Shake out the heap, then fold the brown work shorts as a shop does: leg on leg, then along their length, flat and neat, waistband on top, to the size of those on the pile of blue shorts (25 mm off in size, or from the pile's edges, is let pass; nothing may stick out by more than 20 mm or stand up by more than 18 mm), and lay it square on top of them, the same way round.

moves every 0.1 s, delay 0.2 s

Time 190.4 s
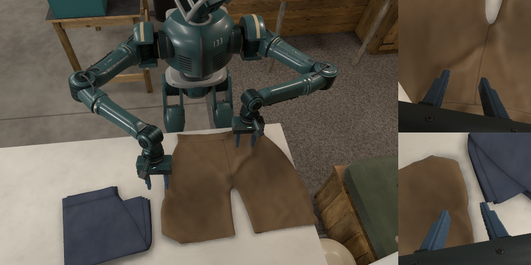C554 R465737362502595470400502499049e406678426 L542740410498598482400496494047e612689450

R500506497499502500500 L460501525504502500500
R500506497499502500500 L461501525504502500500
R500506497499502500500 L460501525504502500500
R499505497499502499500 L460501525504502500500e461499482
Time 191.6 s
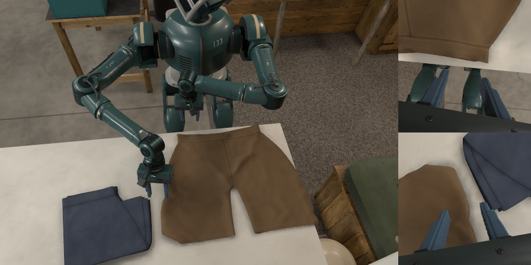C554 R464744358500594466400503508049e408681425 L489742443500600500400500502050e562690428

hold
hold
hold
hold
R500499501
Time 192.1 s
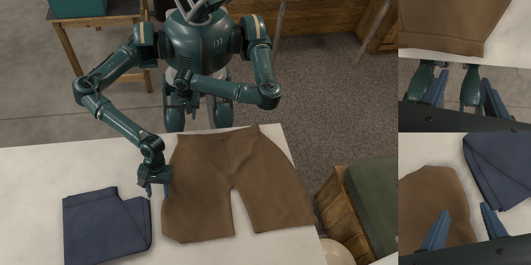C554 R464745358499594466400503509049e408681425 L487742445500600500400500503050e560690428

hold
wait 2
B501498502
B503491509
B506483519
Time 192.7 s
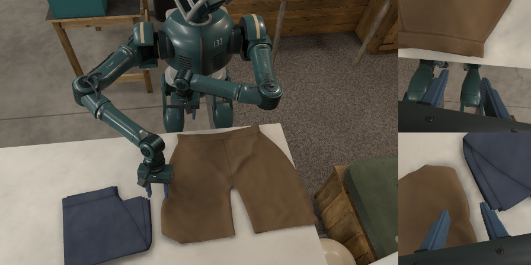C554 R464744358500594466400503508049e407681425 L487742445499600500400499503050e560690428

R499501499 B509476527
B511473531
B512473530
B510476526
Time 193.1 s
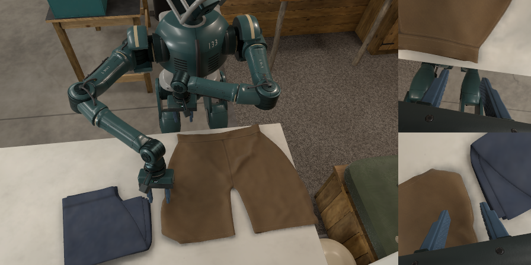C554 R466744352502594466400503502049e406681417 L484742440499600500400499496050e558690428

B507483519
B503492510
hold
hold
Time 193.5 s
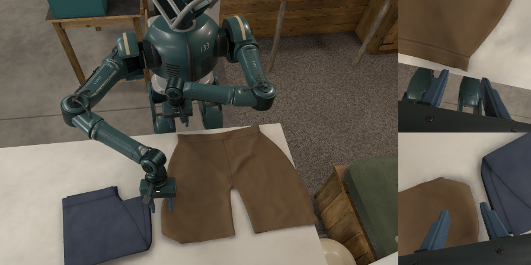C554 R469745345504594466400503495049e404681404 L480742434500600500401500489050e555690428

hold
hold
hold
R500516500500499499500 L500519502500500499500
R500532499500498499500 L500538504500500498500
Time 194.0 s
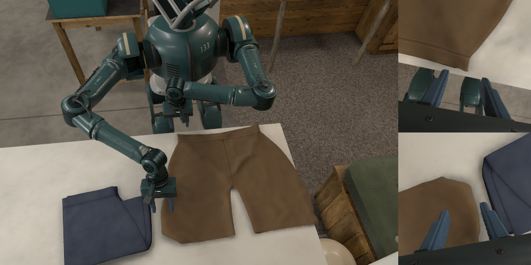C554 R469744345504594466400503495049e404681404 L480742434500600500401500489050e555690428

R500536498500498499500 L500543504500500498500
R501530498500498499500 L501537503500500498497
R500525499500498499500 L501530503500500497500
R500521500500498498500 L501524502
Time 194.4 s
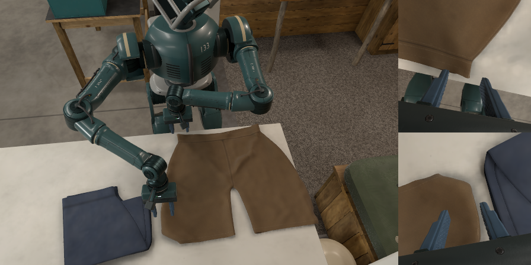C554 R469755345506594467400504493049e404686403 L480754435502600500401502489050e554696428

R500516500500498499500 L500517501500500499500
R500513500 L500514500
R501511500 L500511500
R500509500 L500509500
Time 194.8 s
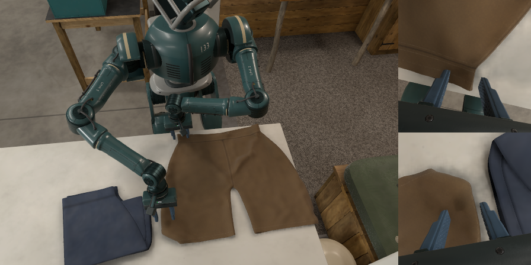C554 R469765345508594467401505490049e405691403 L481766436505600500401505489047e552701428

R500507500 L500506500
R500505500 L500504500
hold
hold
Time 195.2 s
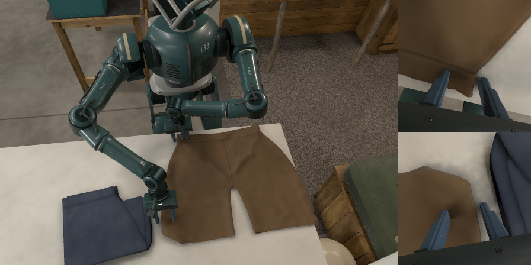C554 R469769345508594467401505489049e406693403 L481770436505600500401505489047e551703428

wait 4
R500501500 L500502500
R500503500500501500500 L500503500501499500500
hold
hold
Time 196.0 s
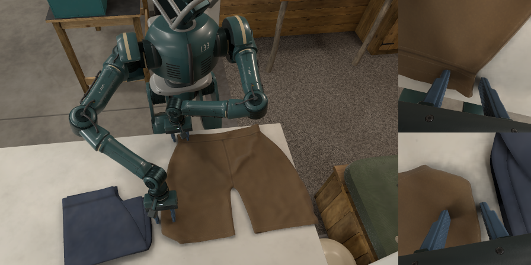C554 R469770345508594467401505490049e406693403 L481770436505600500401505489047e551703428

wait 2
R500500499500500499491 L501503499500500499493
hold
R499501500500500500500
L501503500
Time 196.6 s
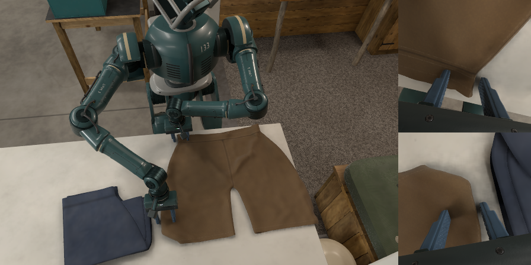C554 R469770345509594467401506490044e406694403 L481770436505600501401505489047e551704428

R500500500500500500490 L501503500500500500491
R500500500500500500490
hold
hold
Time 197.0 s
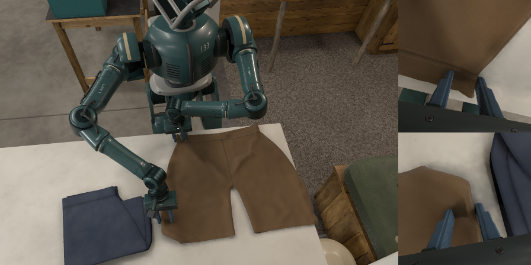C554 R469770345509594467401506490031e406694403 L480770436505600501401505489032e551704428

R500500500500500500493 L500503500500500500490
L500503500500500500490
L500503500
hold
